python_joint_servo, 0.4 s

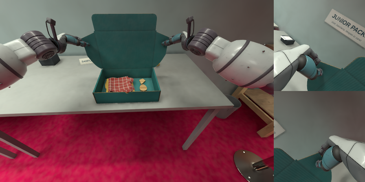R joints 98 57 -56 107 30 -51 125, 913 -245 275, 63 66 -41, 72 -69 2, 8, tips 21 44 153, 30 71 155, 5 73 155. L joints 109 58 -70 102 36 -40 125, 933 240 275, 57 -72 -40, -79 -62 -3, 4, tips 21 -47 152, 30 -69 154, 6 -74 155. Torso joints 335. Base. Head -5 42. Camera 247 -8 492, 74 -7 -67, -9 -100 0
right.servo_j([1.713, 0.990, -0.983, 1.873, 0.530, -0.886, 2.180])
right.gripper.move(0.008)
right.move_thumb(0.021, 0.044, 0.153)
right.move_index(0.030, 0.071, 0.155)
right.move_middle(0.005, 0.073, 0.155)
left.servo_j([1.894, 1.019, -1.220, 1.789, 0.620, -0.693, 2.179])
left.gripper.move(0.004)
left.move_thumb(0.021, -0.047, 0.152)
left.move_index(0.030, -0.069, 0.154)
left.move_middle(0.006, -0.074, 0.155)
torso.move(0.335)
base.move(0.000, 0.000, 0.000)
head.move(-0.089, 0.734)

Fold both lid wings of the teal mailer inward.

right.servo_j([1.696, 0.918, -0.973, 1.960, 0.312, -1.203, 2.390])
right.gripper.move(0.000)
right.move_thumb(0.022, 0.046, 0.153)
right.move_middle(0.005, 0.070, 0.154)
left.servo_j([1.844, 0.969, -1.164, 1.897, 0.385, -1.022, 2.423])
left.gripper.move(0.002)
left.move_thumb(0.022, -0.047, 0.152)
left.move_index(0.029, -0.070, 0.154)
left.move_middle(0.006, -0.070, 0.153)
torso.move(0.334)
head.move(-0.090, 0.732)
